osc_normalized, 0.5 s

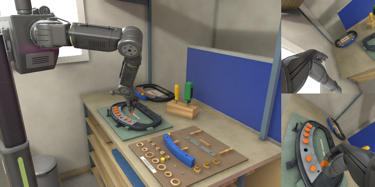R 463 -198 111, 2 -2 -100, 84 54 0, 15, tips 12 24 104, 20 50 106, 5 52 105, -9 36 47, -18 35 43. L 383 401 488, 0 0 -100, -100 0 0, 81, tips 13 10 103, 18 -89 104, 3 -90 105, -11 -90 102, -24 -88 86. Base. Camera -247 -1087 609, 62 71 -33, 75 -67 -2

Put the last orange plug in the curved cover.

[-0.058, 0.344, -0.203, -0.254, -0.152, -0.047, 0.99, 0.000, 0.000, 0.000, 0.000, 0.000, 0.000, 0.000, 0.000, 0.000, 0.000, 0.000, 0.000, 0.000, 0.000, 0.000, 0.001, 0.005, -0.002, 0.000, 0.000, 0.000, -1.00, 0.000, 0.000, 0.000, 0.000, 0.000, 0.000, 0.000, 0.000, 0.000, 0.000, 0.000, 0.000, 0.000, 0.000, 0.000, 0.000, 0.000, 0.000]
